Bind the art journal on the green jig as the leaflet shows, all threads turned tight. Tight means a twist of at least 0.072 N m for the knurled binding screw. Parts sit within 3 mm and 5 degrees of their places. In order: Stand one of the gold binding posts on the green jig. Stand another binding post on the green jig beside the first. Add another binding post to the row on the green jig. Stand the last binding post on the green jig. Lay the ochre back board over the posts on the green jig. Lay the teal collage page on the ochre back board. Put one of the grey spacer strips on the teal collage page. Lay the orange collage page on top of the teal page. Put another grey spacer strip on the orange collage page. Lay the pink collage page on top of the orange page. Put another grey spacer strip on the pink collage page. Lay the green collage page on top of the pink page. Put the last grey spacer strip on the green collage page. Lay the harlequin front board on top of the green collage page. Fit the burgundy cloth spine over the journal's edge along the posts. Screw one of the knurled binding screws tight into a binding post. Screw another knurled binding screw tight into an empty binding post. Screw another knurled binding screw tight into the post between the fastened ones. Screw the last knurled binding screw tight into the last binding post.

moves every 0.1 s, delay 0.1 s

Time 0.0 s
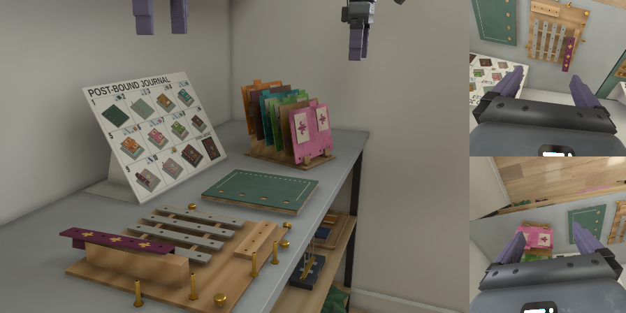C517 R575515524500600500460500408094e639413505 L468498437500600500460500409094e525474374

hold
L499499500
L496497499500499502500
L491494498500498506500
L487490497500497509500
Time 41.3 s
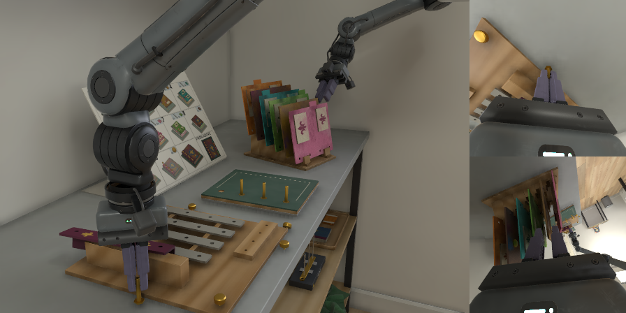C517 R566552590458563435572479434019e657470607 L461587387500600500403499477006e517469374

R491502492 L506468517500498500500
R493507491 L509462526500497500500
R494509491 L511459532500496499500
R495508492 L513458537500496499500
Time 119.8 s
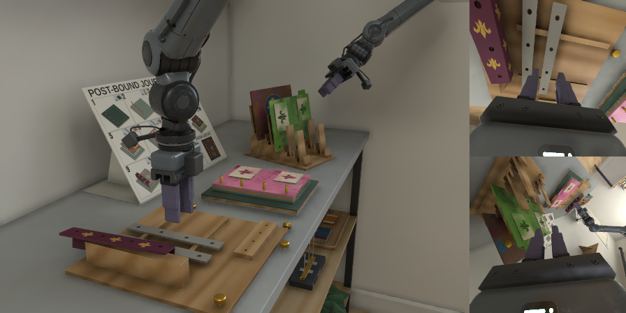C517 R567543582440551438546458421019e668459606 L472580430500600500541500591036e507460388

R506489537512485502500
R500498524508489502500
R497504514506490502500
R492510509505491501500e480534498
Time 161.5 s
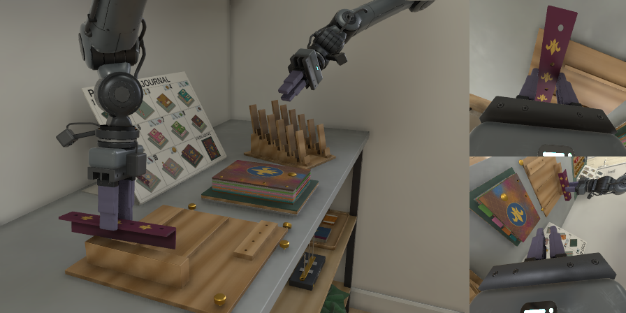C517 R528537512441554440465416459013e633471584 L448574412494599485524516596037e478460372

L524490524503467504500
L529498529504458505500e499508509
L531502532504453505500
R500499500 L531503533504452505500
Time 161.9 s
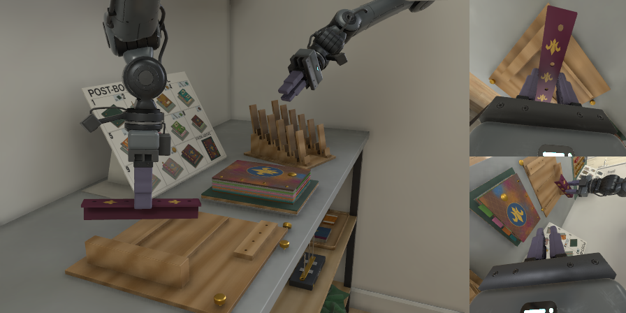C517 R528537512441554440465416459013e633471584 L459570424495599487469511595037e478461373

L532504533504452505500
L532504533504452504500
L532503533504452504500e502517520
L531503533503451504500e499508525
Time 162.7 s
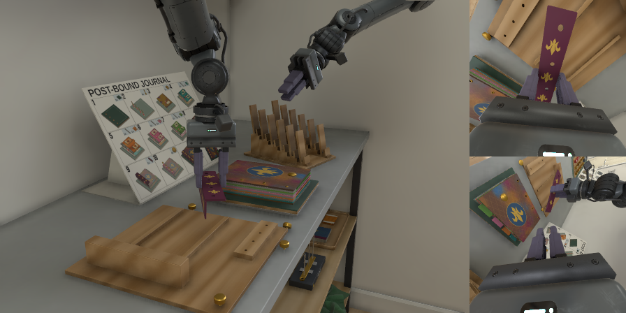C517 R528536512441554440465416459013e633471584 L487573453498600493403497476037e478472391

L531503533503453502500e507514528
L530504532503454501500e510519525
L525507527502462501500
L519509522502473500500
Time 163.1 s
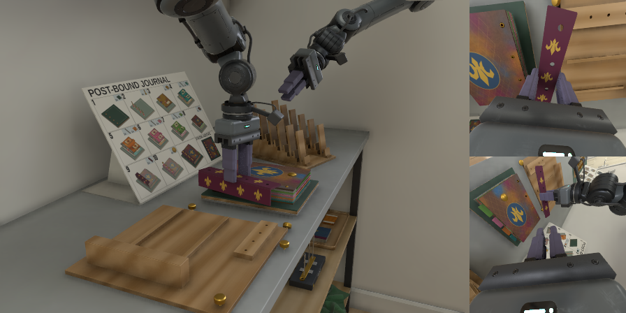C517 R528536512441554440465416459013e633471584 L500575468499600497442497419037e481478404

L512508515501485500500
L506507508500494500500
hold
L500501500
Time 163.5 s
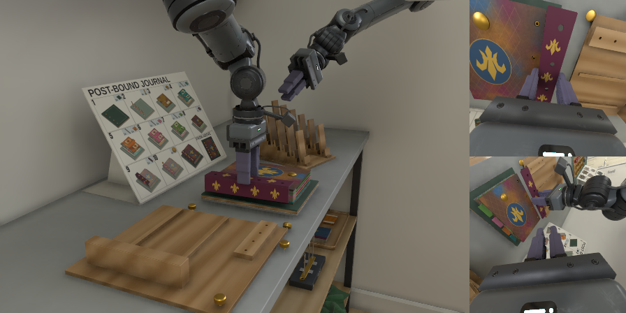C517 R528536512441554440465416459013e633471584 L505578474500600497459498409037e484483410

hold
L500500500500499501500
L500500500
L500500500500500500500
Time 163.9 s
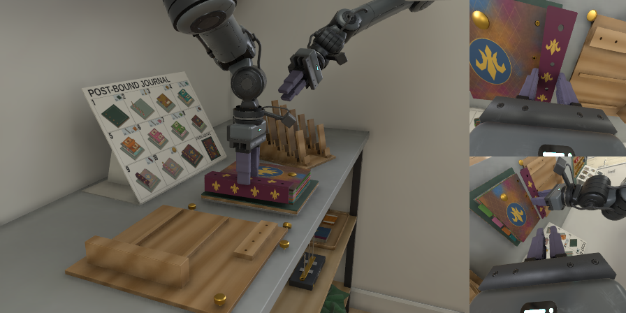C517 R528536512441554440465416459013e633471584 L505578474499600498460497409037e485483411

hold
hold
L503501508
L507503515500499500500
L508504516
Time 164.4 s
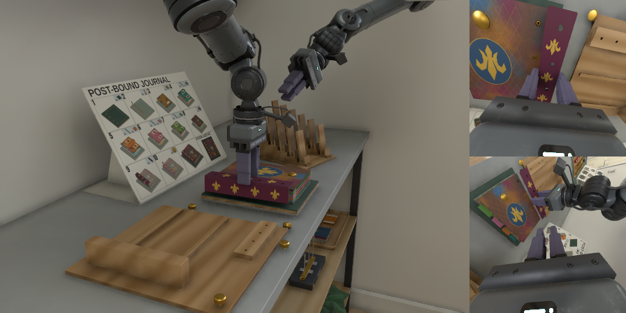C517 R528536512441554440465416459013e633471584 L505579475499600497460497409037e485484412

L506504513
L503503508
L502503504
L501503501
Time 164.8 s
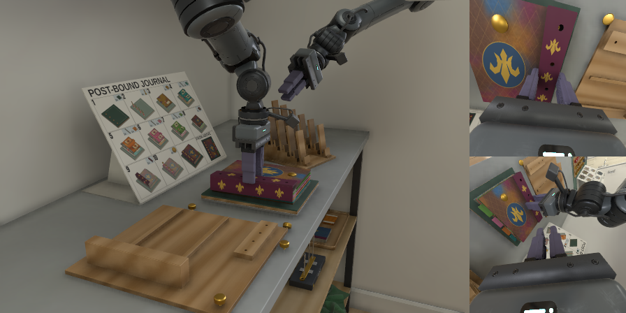C517 R528536512441554440465416459013e633471584 L508580481499600497460497408037e488485418

L500503500
hold
L500501499500499499500
L501501499500500499500
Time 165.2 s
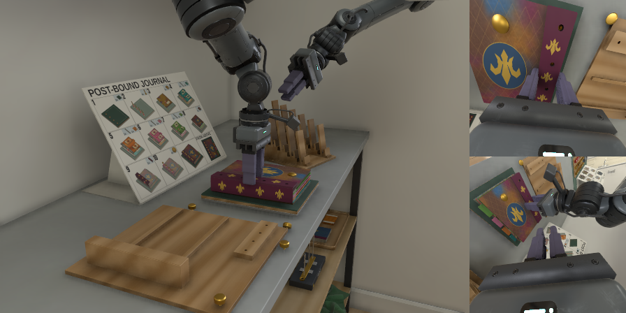C517 R528536512441554440465416459013e633471584 L508581481499600498460497408037e488486418

L501501500
hold
L500501501
hold
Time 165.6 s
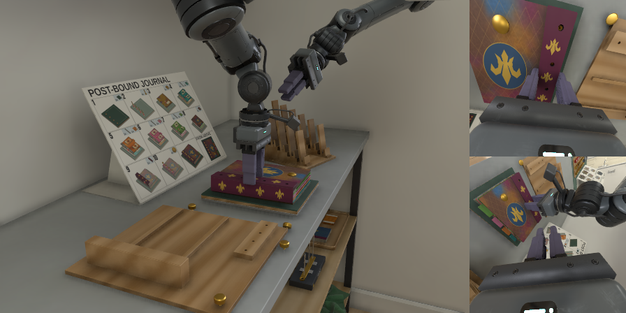C517 R528536512441554440465416459013e633471584 L508581481499600498460498408037e488486418

L500502500
L500502499
hold
L501502499
hold
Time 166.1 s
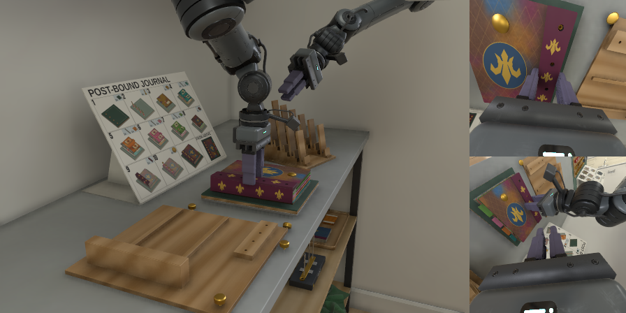C517 R528536512441554440465416459013e633471584 L508581481498600498460498408037e488486418

hold
L501501499
L500500499
L500500500
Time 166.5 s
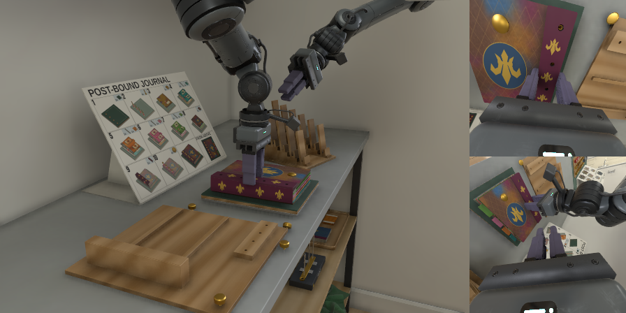C517 R528536512441554440465416459013e633471584 L508581481498600498460498408037e488486418

L500500500499500499514
hold
hold
hold
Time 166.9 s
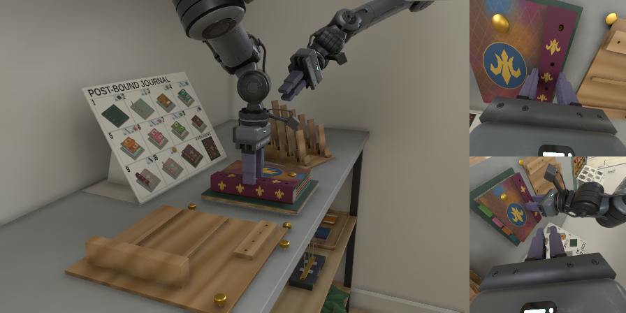C517 R528536512441554440465416459013e633471584 L508581481499600498460497408037e488486418

hold
hold
hold
hold
L500496497
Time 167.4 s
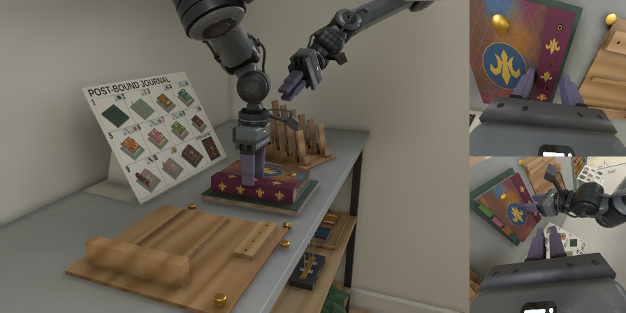C517 R528536512441554440465416459013e633471584 L508581481499600497460497408051e488486418

L501491491501501500481
L501485480501502500500e490491481
L501481469500503500500e486486473
L502482457500505500500e483479466
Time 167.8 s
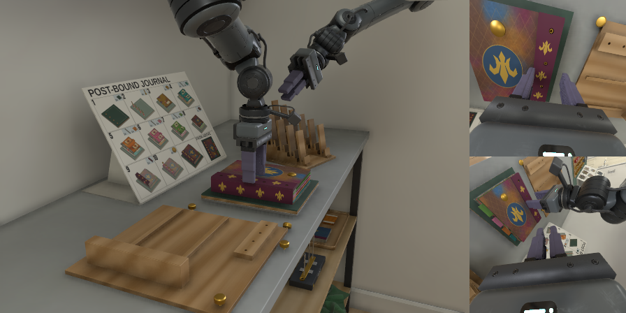C517 R528536512441554440465416459013e633471584 L509576475499600498458498409051e484482410

L504487447500506499500e485481456
L504495442500506499500e491489447
L504503442500506499500e497494443
L504510448501505499500e504498447
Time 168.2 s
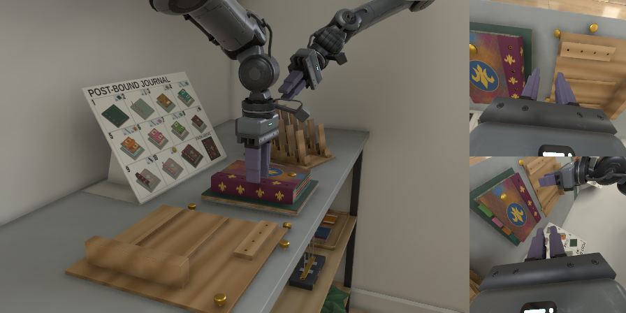C517 R528536512441554440465416459013e633471584 L510572454499600499451499413032e480477394

L503514456501505500500e510504452
L502513468500504500500e510505465
L501510481
L500506492
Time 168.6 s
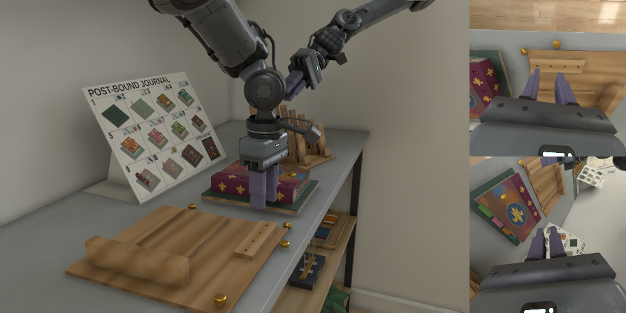C517 R528536512441554440465416459013e633471584 L511576435500600500445500416032e483477373

hold
hold
hold
hold
L504505497500501500500
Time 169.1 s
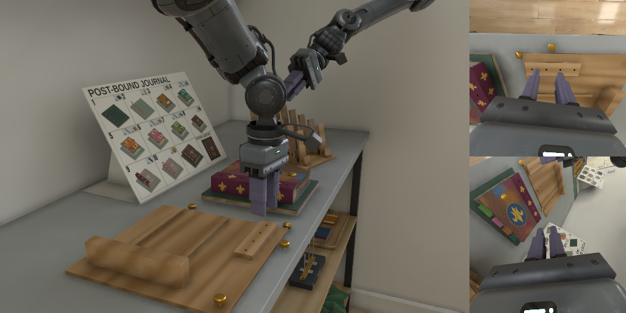C517 R528536512441554440465416459013e633471584 L512578433500600500445500417032e484478371

L509512493
L515519489
L519523487
L517521488
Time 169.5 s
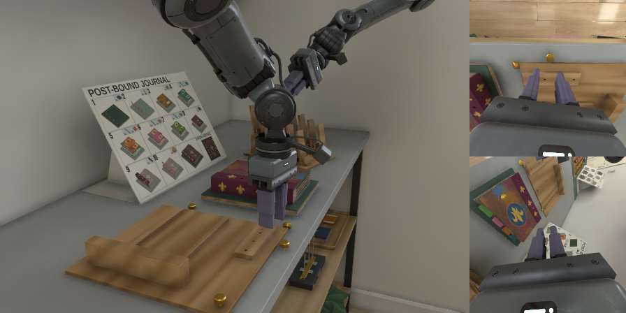C517 R528536512441554440465416459013e633471584 L516584429500600500444500417032e486480370

L511515492
L505512496
L502511499
L500507500
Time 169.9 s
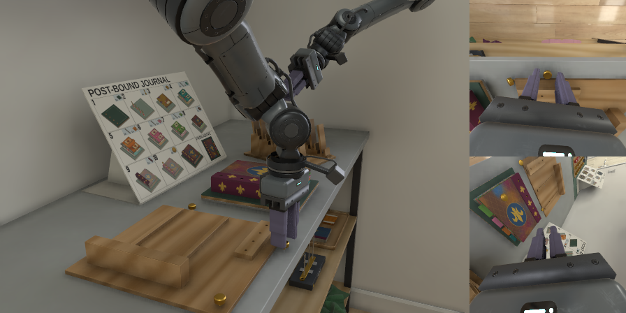C517 R528536512441554440465416459013e633471584 L521591426500600500444500417032e489485367

hold
hold
L500500500500500500478
hold
hold
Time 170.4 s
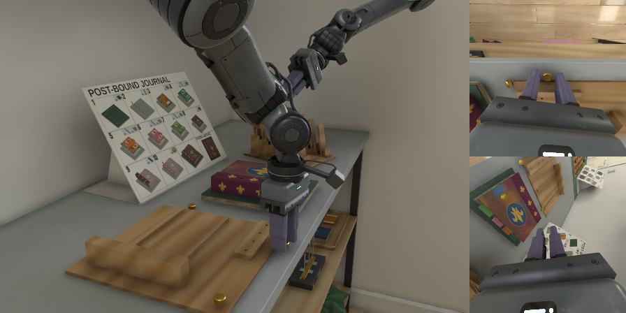C517 R528536512441554440465416459013e633471584 L521592426500600500444500417032e489486367

hold
hold
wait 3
L500495500
L500490501e496495501
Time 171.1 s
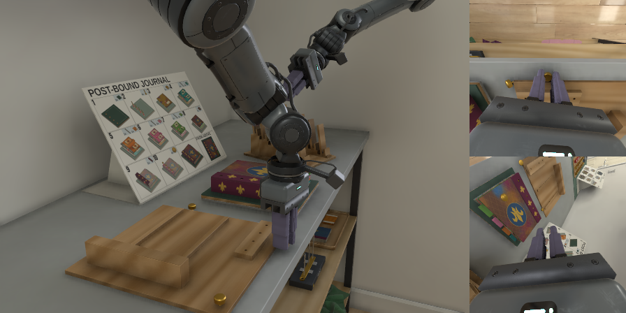C517 R528536512441554440465416459013e633471584 L521593426500600500444500417016e489486367

L501484507500502500500e493494507
L502479516500504500500e492495516
L504477530500506500500e490498532
L506477542500509500500e489501548
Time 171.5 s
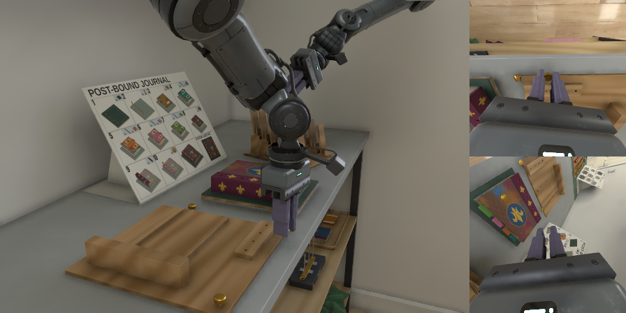C517 R528536512441554440465416459013e633471584 L521586430500600500442500419016e487483370

L507478552500511500500e491501560
L508478557499512500500e494497566
L508479558499512500500e495486570
L508483554500512500500e496473569
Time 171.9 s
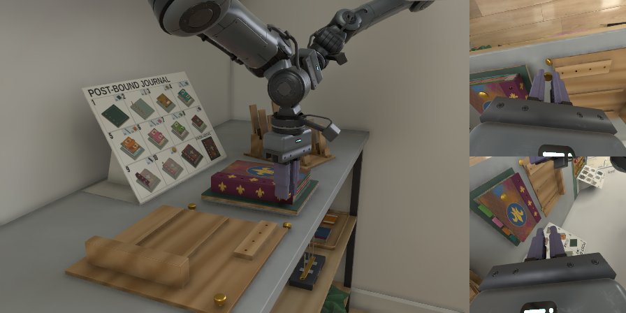C517 R528536512441554440465416459013e633471584 L524575451500600500429500429016e483483395

L506491542500509500500e501479552
L504498529500506500500e506493531
L503504516500504500500
L501506506
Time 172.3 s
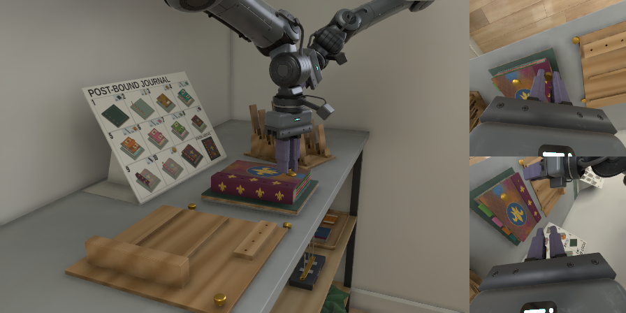C517 R528536512441554440465416459013e633471584 L526571471500600499420500440016e483475418

L500504501
hold
hold
hold
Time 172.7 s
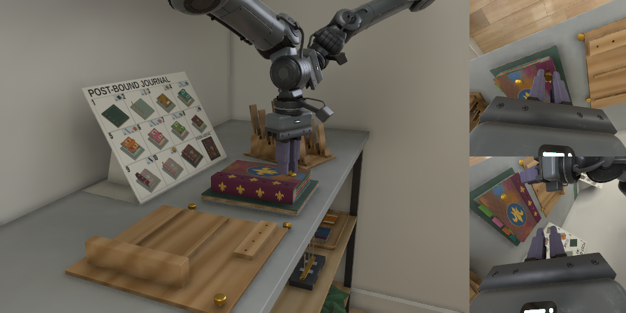C517 R528536512441554440465416459013e633471584 L527573472500600500419500441016e484476420

hold
L500506500
L500512501501500499500
L500511501
L500507500500500500500
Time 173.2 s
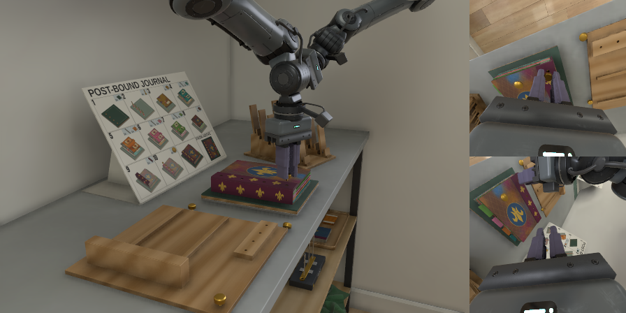C517 R528536512441554440465416459013e633471584 L527576473501600500419501441016e484478419

L499505500
L500504500
L500503499
hold
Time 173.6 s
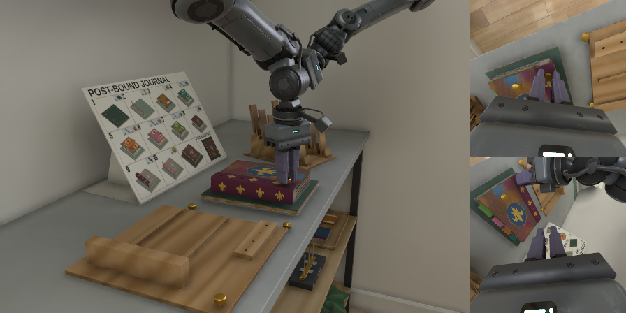C517 R528536512441554440465416459013e633471584 L527578473500600500419500441016e485479419

L501501500
hold
L500502501
hold
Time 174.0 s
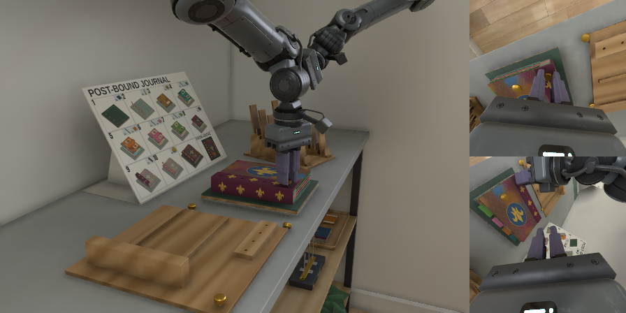C517 R528536512441554440465416459013e633471584 L527579472500600500419500441016e485480419

L500501500
L500501500
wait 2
L500501500500514500500
L500501500500529500500e498491507
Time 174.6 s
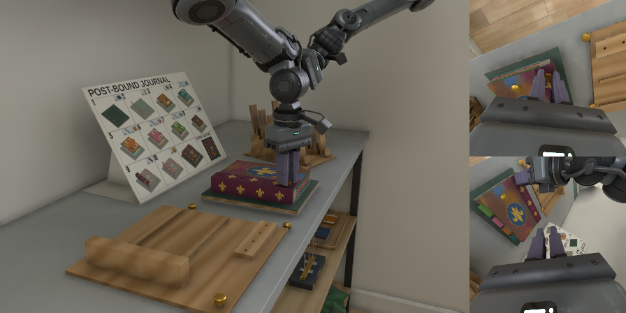C517 R528536512441554440465416459013e633471584 L527579473500600500418500443016e485480419

L500501500500542500500
L500501500500551500500e497483512
L500501499500555500500
L500501499500556500500e499482515
